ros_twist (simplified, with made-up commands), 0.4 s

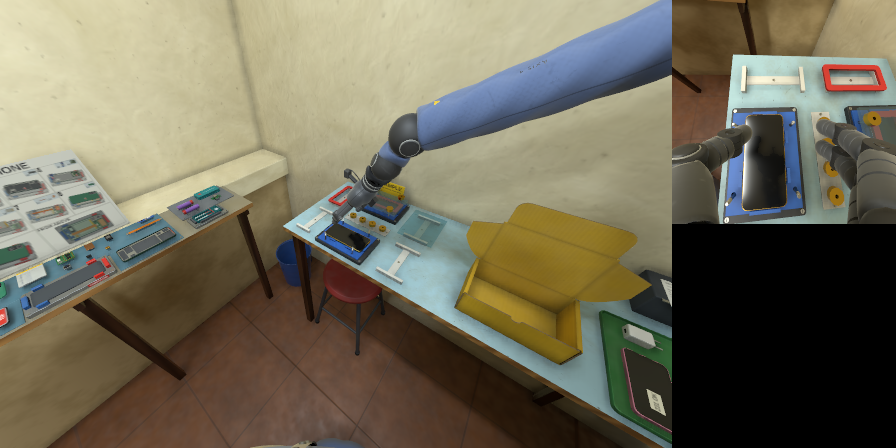R 769 46 106, 35 39 -85, 80 -60 6, 84, tips 0 -53 176, 15 51 178, -15 54 178. Base. Camera 140 5 581, 76 10 -64, 12 -99 0

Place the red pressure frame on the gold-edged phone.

twist: {linear: {x: 0.217, y: 0.027, z: 0.007}, angular: {x: -0.17, y: 0.15, z: -1.28}}
gripper: {position: 0.085}
thumb: {thumb_x: 0.000, thumb_y: 0.000, thumb_z: 0.000}
index: {index_x: 0.000, index_y: 0.002, index_z: 0.001}
middle: {middle_x: 0.000, middle_y: -0.003, middle_z: 0.000}
cmd_vel: {linear: {x: 0.000, y: 0.000}, angular: {z: 0.000}}
